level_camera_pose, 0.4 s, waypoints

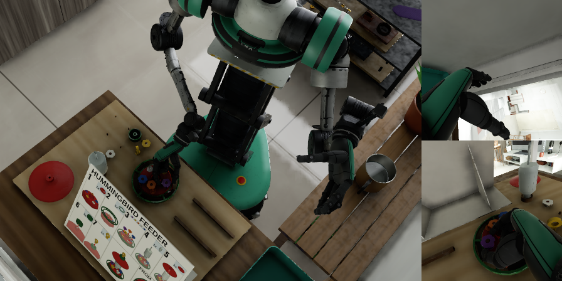R 7 1557 610, 9 66 -75, -99 -1 -12, 21, tips 15 22 124, 15 72 125, 6 44 67, -10 41 59, -22 41 53. L 313 955 378, -87 -10 -48, -43 -31 85, 96, tips 15 12 123, 21 -106 124, 4 -106 125, -13 -107 122, -28 -104 102. Base. Camera 1628, 9 89 44, 100 -10 0
R502889403509566425401499488021t500500500i500500500m500500500r500500500l500500500 L578739345413490452457469585096t500500500i500500500m500500500r500500500l500500500 B500500500

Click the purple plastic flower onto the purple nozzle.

R502888402510566426401500487022m500500503r500500503l501499503
